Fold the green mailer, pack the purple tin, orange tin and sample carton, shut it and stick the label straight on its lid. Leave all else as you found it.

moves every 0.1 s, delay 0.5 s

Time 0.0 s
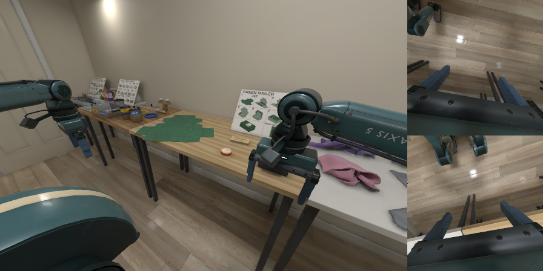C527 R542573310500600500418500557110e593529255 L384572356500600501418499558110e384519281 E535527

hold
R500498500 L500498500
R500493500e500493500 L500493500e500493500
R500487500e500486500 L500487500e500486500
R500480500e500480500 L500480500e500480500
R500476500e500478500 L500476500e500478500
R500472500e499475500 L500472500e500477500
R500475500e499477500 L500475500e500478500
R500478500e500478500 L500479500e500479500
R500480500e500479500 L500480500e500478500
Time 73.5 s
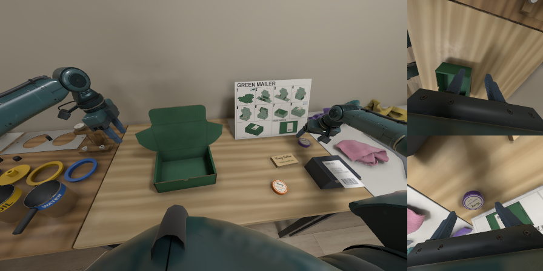C543 R631623373509593535404499527088e618555280 L420590341519598503485500599046e380546271 E490543

R500504500
hold
hold
hold
R500500500500500499477
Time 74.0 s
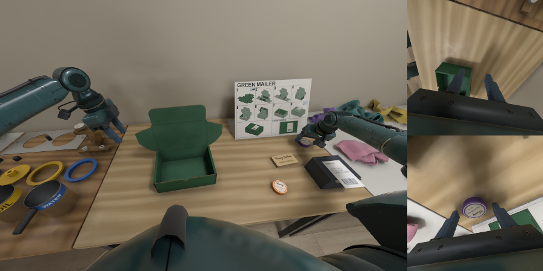C543 R632631374509593535404499527076e616559283 L420590341519598503485500599046e380546271 E490543

hold
R500500500500500500500
hold
hold
hold
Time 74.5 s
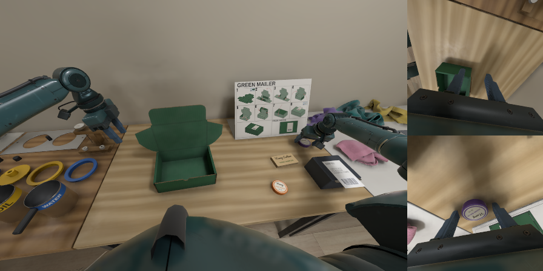C543 R632632374509593535404499527076e615559283 L420590341519598503485500599046e380546272 E490543

R500496500
R500477500
R500456500
R499444500
R495445499e509478491
R481456496500499500500
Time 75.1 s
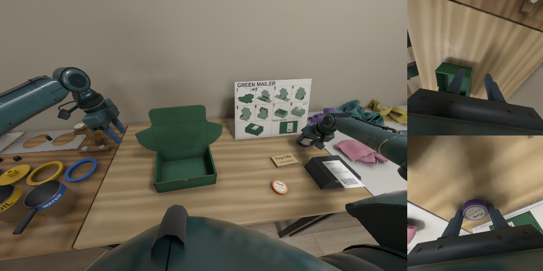C543 R632632374509593535404500527056e615559283 L420590341519598503485500599046e380546272 E490543

R465468491500497500500
R453484489500496501500
R448495488499495501500
R445502487499495500500
R444502487500495500500
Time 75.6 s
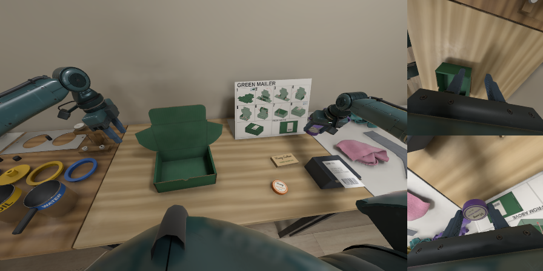C543 R631608373509593535404500526056e620550279 L420589341519598503485500599046e380546272 E490543

R445502487500495501500
R445502487499495501500
R444502487499496500500
R444502487500496500500
R445501487500495500500e490503516
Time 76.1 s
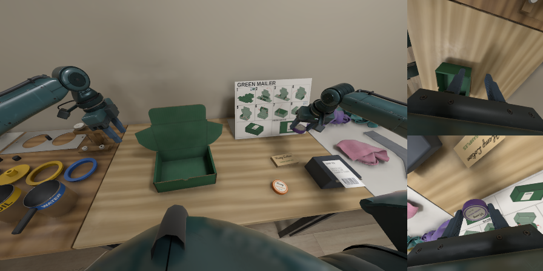C543 R605602367507593536402500519056e622547275 L420589341519598503485500599046e380546271 E490543

R445501487500495501500
R445501487500495501500
R445502486500495500500
R445501487500495500500
R445501487500495500500
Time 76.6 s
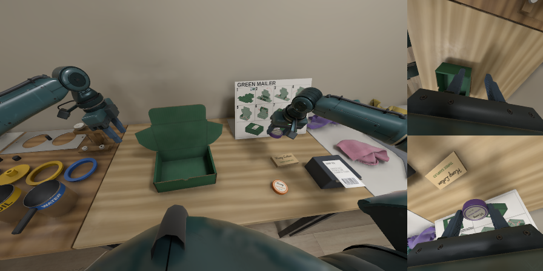C543 R576603360504593536401500511056e620550279 L420589341519598503485500599046e380546272 E490543

R444502487499495500500
R445501487500496500500e468508527
R445501487500496501500e465506526
R445501487500495501500
R445501487500495500500
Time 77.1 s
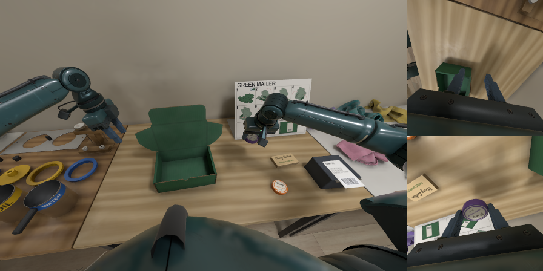C543 R547604353500593536400500502056e611554291 L420589341518598503485500599046e380546272 E490543

R445502487500495500500
R445501487500495500500
R447503487500496500500e454505515
R455515490500496501500e461507509
R465530494500497501500
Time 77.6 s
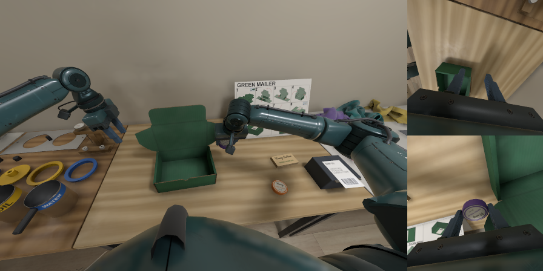C543 R517605347497593536400499494056e594559305 L420589341518598503485500599046e380546272 E490543

R481544498
R494550501
R500546502
R501536502
R501520501
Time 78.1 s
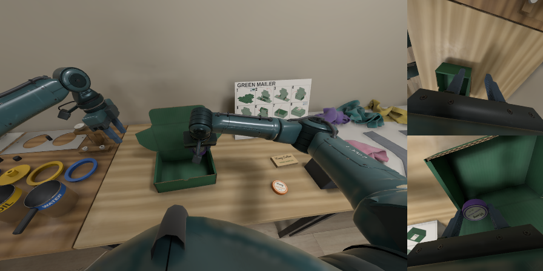C543 R491610341495593535401499486056e571563313 L420590341519598503485500599046e380546272 E490543

R501507500500499500500
hold
hold
R501501500500500499513e499497502
R501500500
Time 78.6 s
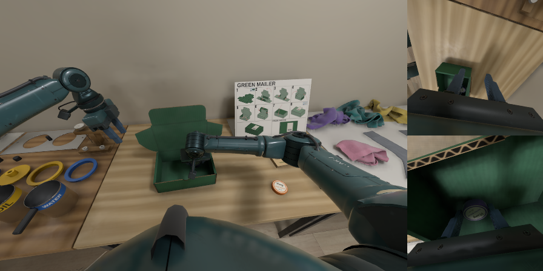C543 R488631341494593535401499486056e566574310 L420590341519598503485500599046e380546271 E490543

R500497500
R500493499
R501475496
R502456491500501500519
R506447488e508479507
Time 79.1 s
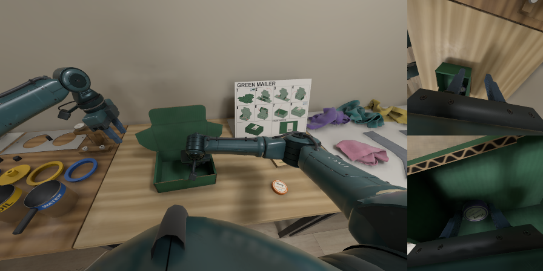C543 R488632341494593536401500485065e566574310 L420590341519598503485500599046e380546272 E490543

R512452487e513478506
R528469485499502500500
R544487484497504500500
R553498483497505500500
R555502483498505500500
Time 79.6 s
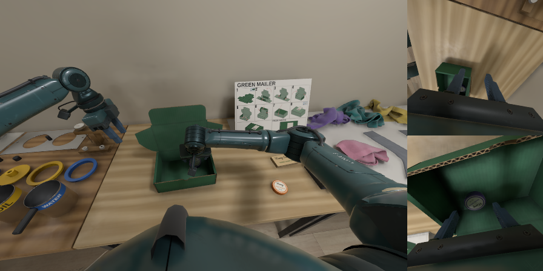C543 R489616338494593536401500486087e567568312 L420590341519598503485500599046e380546272 E490543

R555504483498505499500
R555504484497505499500e550489471
R555504484497504500500
R554503484498504500500
R554503483498505499500
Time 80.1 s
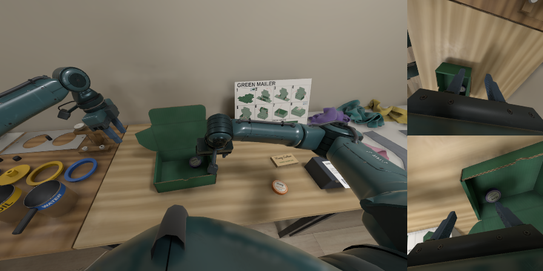C543 R507607330496594534400499491088e582564309 L420589341519598503485500599046e380546271 E490543

R554503483498505499500
R554503484497505500500
R554504484497505500500
R552507484498505500500
R549513485498504499500
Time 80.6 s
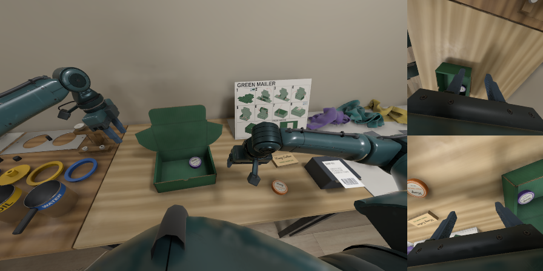C543 R536609322498595531400499499088e609559292 L420590341519598503485500599046e380546272 E490543

R535525489
R520533494499501500500
R508524498
R502510500
R500502500
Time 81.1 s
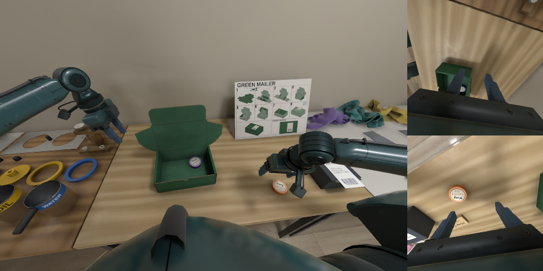C543 R564612313501596527400499508088e627545264 L420590341519598503485500599046e380546272 E490543

hold
R500500500
hold
R500501500500500500488
R502511501
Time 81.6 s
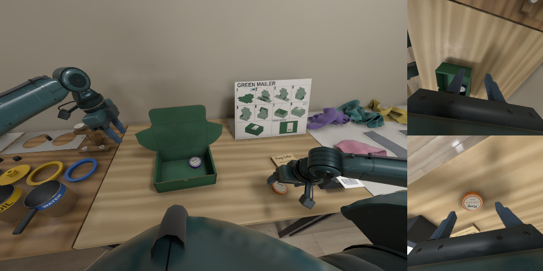C543 R572623311501597526400499509088e629542257 L420590341519598503485500599046e380546272 E490543

R504522501
R503524500
R501519500
R500511500
hold
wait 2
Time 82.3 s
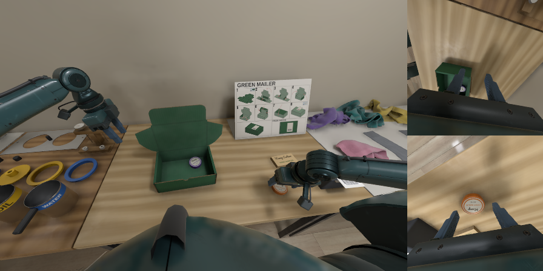C543 R573627311502597526400499509076e629543258 L420590341519598503485500599046e380546272 E490543

R500500500500500500477
hold
hold
hold
hold
hold
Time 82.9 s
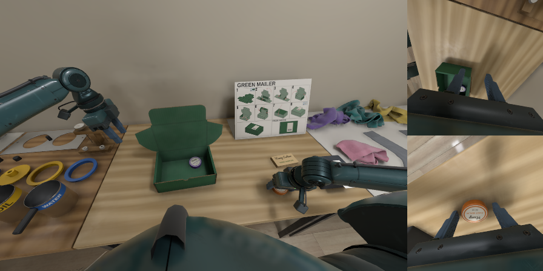C543 R573633311502597526400499509076e628545260 L420590341519598503485500599046e380546272 E490543

R500487500500500500496
R500465501
R496449501
R488446502
R474456504500499500500
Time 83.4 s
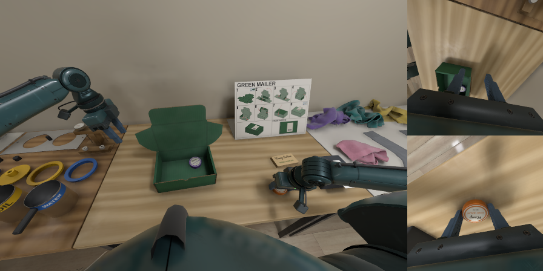C543 R573633311502597526400499509057e628545260 L420590341519598503485500599046e380546272 E490543

R459471506500496500500
R448485508500494500500e481529553
R444494509500494500500e472529561
R443498509500495500500
R443500508500495500500
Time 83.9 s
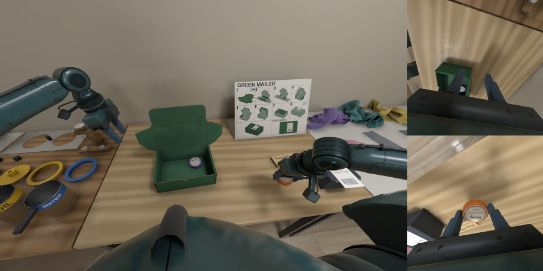C543 R570612312502597526400499509057e629540256 L420590341519598503485500599046e380546272 E490543

R443500509500495500500 L500500500
R443500509500495500500
R443499508501495501500
R443499508501495501500
R443500509500495500500e445506530
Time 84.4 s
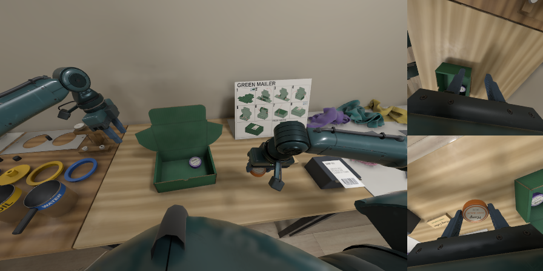C543 R542606316500597526400500500057e618553281 L420590341518598503485500599046e380546271 E490543

R443500509500495500500
R448506508500495501500
R457520507500496501500
R471536507500497501500
R487549505
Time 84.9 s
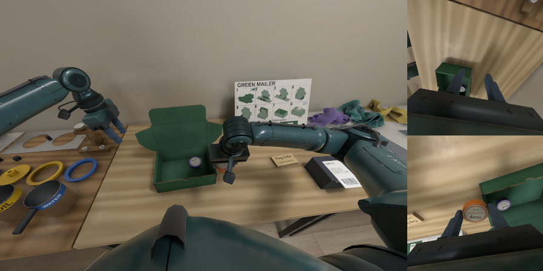C543 R509606321497597526400500490057e585564308 L420590341518598503485500599046e380546272 E490543

R498550503
R501543501e502515492
R501529501
R501513501
hold
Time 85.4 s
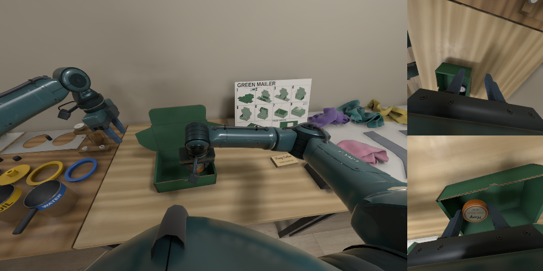C543 R490619325496597525401500484057e568570311 L420590341519598503485500599046e380546271 E490543

hold
hold
R501500500500500499513
hold
R500498500
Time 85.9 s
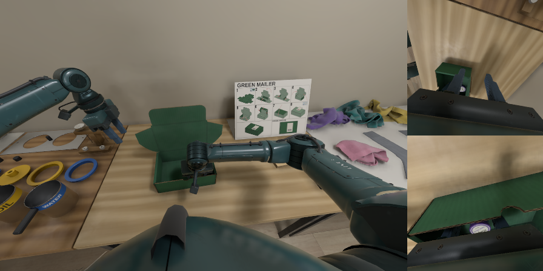C543 R490632325495597525401499484057e568575309 L420590341519598503485500599046e380546272 E490543

R500493500
R500474500
R500455500500500500518
R505446501500498500500
R513450503499495499500
R531468506497487496500e529477501
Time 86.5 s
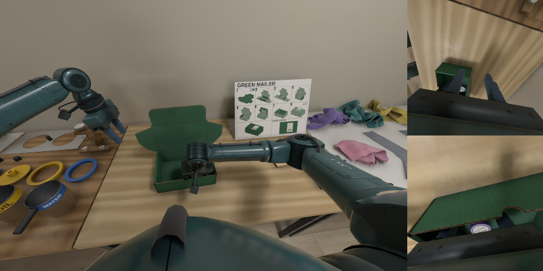C543 R490631325496597525401500484070e568575309 L420590341519598503485500599046e380546271 E490543

R547488509495479493500e542479494
R556499510494475492500
R557502510494474492500
R556502510495475492500
R557503511495475492500
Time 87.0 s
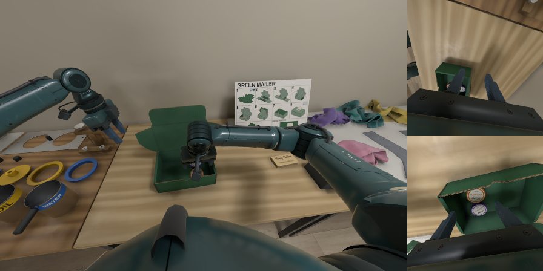C543 R493611326495597525402500481088e571567312 L420590341519598503485500599046e380546272 E490543

R557503511494475492500
R557503510494474492500
R557503510495474492500
R557503510495474492500e523487479
R558503510494475491500
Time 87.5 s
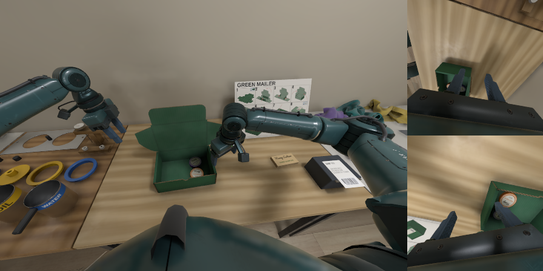C543 R520608331500599515419509442088e594558305 L420589341519598503485500599046e380546272 E490543

R557502511495475492500
R557503511495474492500
R557504510495474492500
R557507510494473491500
R553512510494473491500
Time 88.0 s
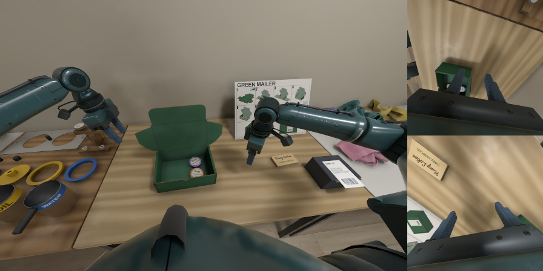C543 R553610336510599506460510409088e612551290 L420590341519598503485500599046e380546272 E490543

R538524507496482494500
R522532504499492497500
R508525501
R502511501
hold
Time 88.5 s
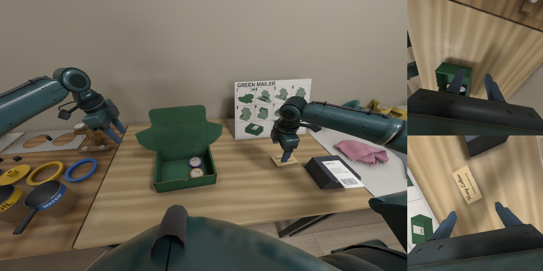C543 R583612342522597504507502400088e619548281 L420590341519598503485500599046e380546272 E490543

hold
hold
R502511503500499500488
R505521505
R504525504e495504507
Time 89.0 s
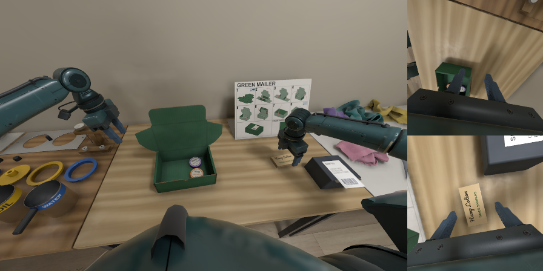C543 R592623343525597504519499402088e619551280 L420590341519598503485500599046e380546271 E490543

R501519502e496504505
R500511501e498503502
hold
hold
hold
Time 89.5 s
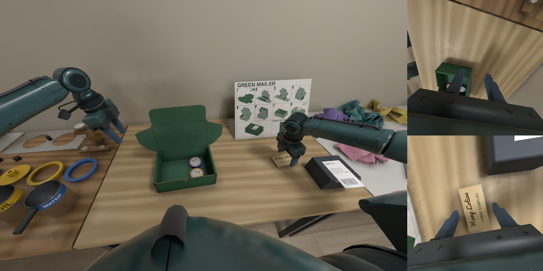C543 R593629345526597504520499402076e618552281 L420590341519598503485500599046e380546271 E490543

R500500500500500500474
hold
hold
hold
hold
hold
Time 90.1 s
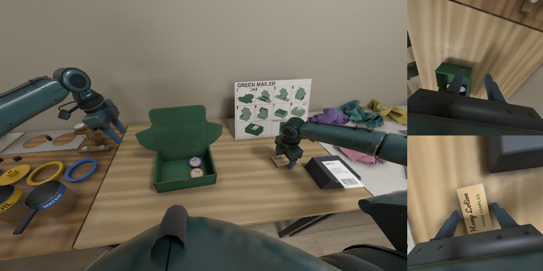C543 R593633345525597505520499402076e617553283 L420590341519598503485500599046e380546271 E490543

R500487500
R500465500
R499448500
R498443499
R488450499500496500500
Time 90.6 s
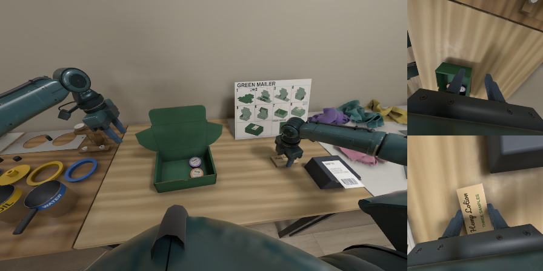C543 R593633345525597505520499402054e617553283 L420590341519598503485500599046e380546272 E490543

R472461497500490500500
R457477494499485500500
R448491493499482500500e488498519
R444500493500480500500
R443502493500480500500
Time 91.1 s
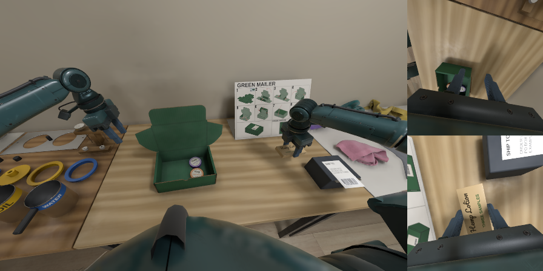C543 R591609345525597506522500402054e620547280 L420590341519598503485500599046e380546272 E490543

R443502493500480500500
R443501493500480501500
R443502492499480501500
R443502492499480500500
R442502493500480500500
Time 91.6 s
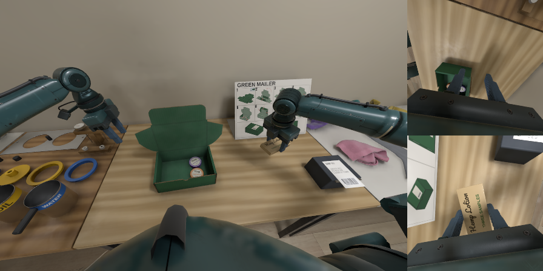C543 R565603341523596513552500415054e613547289 L420590341519598503485500599046e380546272 E490543

R442501493500481501500e464502525
R443501492500481501500
R443501493500480500500
R442502493500480500500
R442501493500480501500
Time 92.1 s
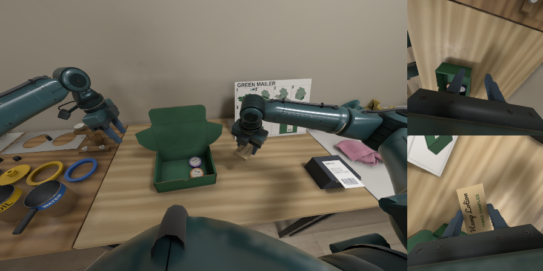C543 R535604338517597520579499439054e598550304 L420590341518598503485500599046e380546271 E490543

R443501492500480501500
R442501492501480501500
R442501492501480500500
R443501493500480500500
R448508494500481501500e459499501
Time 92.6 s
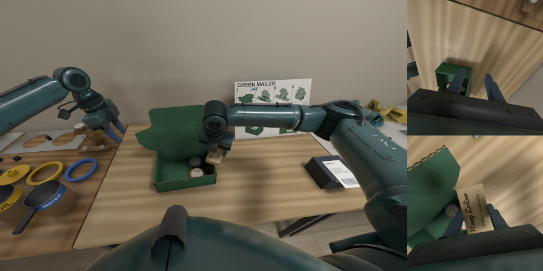C543 R504605334508597524596499471054e575552315 L420590341519598503485500599046e380546272 E490543

R457522496500485501500e466508497
R471536498500490501500e476517495
R487549501
R498550503
R502543502
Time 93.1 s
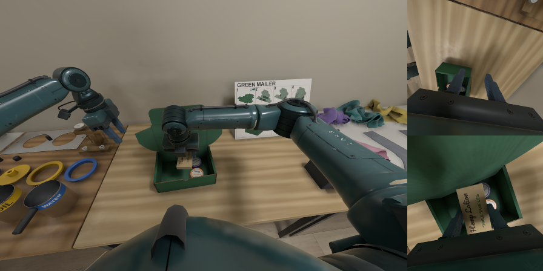C543 R475607330499597526600499507054e551552318 L420590341519598503485500599046e380546272 E490543

R502528501500500500500
R501513500
hold
hold
R500500500500500500513
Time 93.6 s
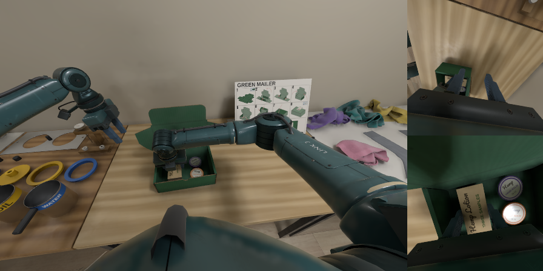C543 R466627330496597525599500515054e543561315 L420590341519598503485500599046e380546271 E490543

hold
R500498500
R501493499
R501476495
R501458492
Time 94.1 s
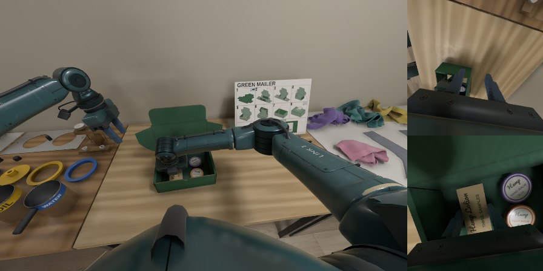C543 R467632331496597526599499516058e543565314 L420590341519598503485500599046e380546272 E490543

R504448491
R509450492499503500478
R523460496498515503500
R539472501496529506500e537490503
R549482504494536507500
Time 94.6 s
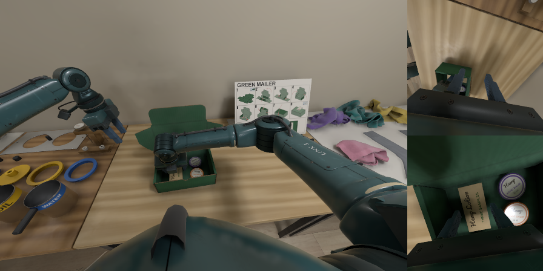C543 R467625329496597526599500516067e544563315 L420590341519598503485500599046e380546271 E490543

R552486506494538507500
R552488507494538507500
R553489507495538507500
R553489507495538507500
R551488509494538507500
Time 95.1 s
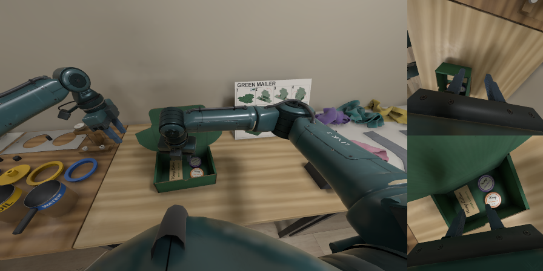C543 R479604327497597523599506488045e554553318 L420590341519598503485500599046e380546272 E490543

R546488517493536508500
R540488526492533508500
R530489536490526508500
R518489543489519508490 L503500500500500500490
R504490544489514508500 L519500502
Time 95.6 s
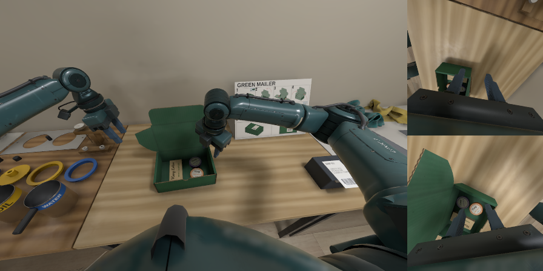C543 R506597330496599516568514428045e580554313 L420590341519598503485500599046e380546272 E490543

R489492538491512507500 L537500505
R471496521495507504500e471496515 L546500506
R460498503 L543500505
R468499496 L527500502
R485500498 L511500501
